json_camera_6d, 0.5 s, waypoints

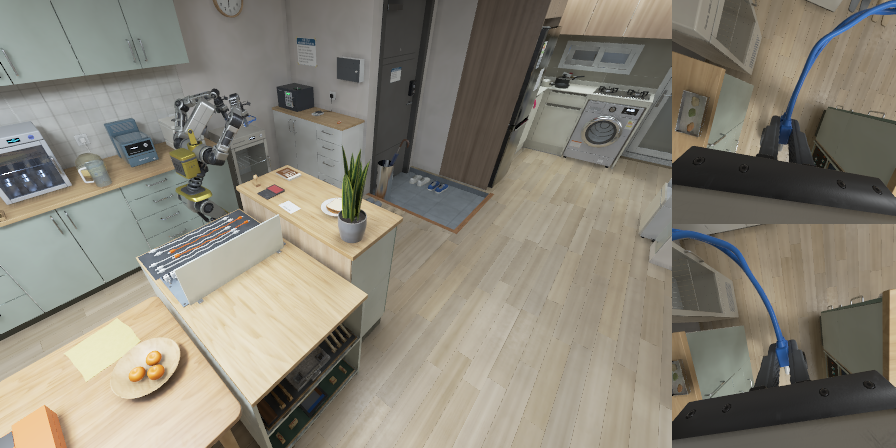R -686 -755 2253, 16 66 74, 80 35 -49, 13. L -872 -836 2364, 17 65 74, 80 36 -49, 13. Base. Camera 1151, 0 -80 -60
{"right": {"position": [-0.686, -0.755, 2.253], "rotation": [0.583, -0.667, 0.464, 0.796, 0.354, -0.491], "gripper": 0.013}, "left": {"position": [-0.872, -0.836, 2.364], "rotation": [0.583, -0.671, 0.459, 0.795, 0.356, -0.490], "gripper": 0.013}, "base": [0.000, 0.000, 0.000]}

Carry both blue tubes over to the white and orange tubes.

{"right": {"position": [-0.686, -0.756, 2.253], "rotation": [0.583, -0.667, 0.463, 0.796, 0.355, -0.491], "gripper": 0.001}, "left": {"position": [-0.872, -0.837, 2.364], "rotation": [0.583, -0.671, 0.459, 0.796, 0.357, -0.490], "gripper": 0.000}, "base": [-0.137, -0.004, 0.050]}
